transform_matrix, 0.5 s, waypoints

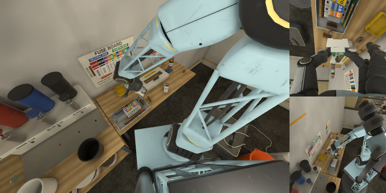R 456 172 187, 33 -26 -91, 68 73 3, 37, tips 0 -31 175, 30 95 177, 0 29 177, -30 101 174. Camera 8 194 756, 55 -8 -83, -15 -99 0
matrix: -0.653 0.683 0.328 0.456 0.631 0.730 -0.264 0.172 -0.420 0.035 -0.907 0.187; gripper: 0.037; thumb: 0.000 -0.031 0.175; index: 0.030 0.095 0.177; middle: 0.000 0.029 0.177; ring: -0.030 0.101 0.174

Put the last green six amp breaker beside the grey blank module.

matrix: -0.488 0.840 0.239 0.417 0.769 0.543 -0.338 0.179 -0.413 0.019 -0.911 0.118; gripper: 0.023; thumb: 0.000 0.007 0.157; middle: 0.000 -0.026 0.146
